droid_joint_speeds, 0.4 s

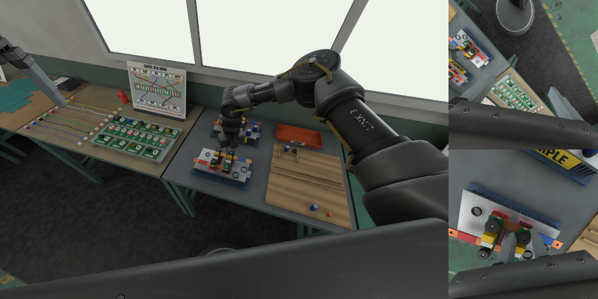R joints 94 7 -123 81 -59 9 -26, 560 -101 942, 0 0 -100, 20 -98 0, 30. L joints 161 37 -130 114 -80 51 164, 400 321 1362, 0 0 -100, -22 98 0, 110. Torso joints 843. Base. Camera 124 -10 1531, 61 -8 -79, -14 -99 0

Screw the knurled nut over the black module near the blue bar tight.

[-0.15, 0.10, 0.30, -0.03, -0.25, -0.17, 1.48, 0.85, 0.00, 0.01, 0.00, 0.02, 0.01, -0.01, 0.01, 0.00, 0.004, 0.000, 0.000, 0.000]
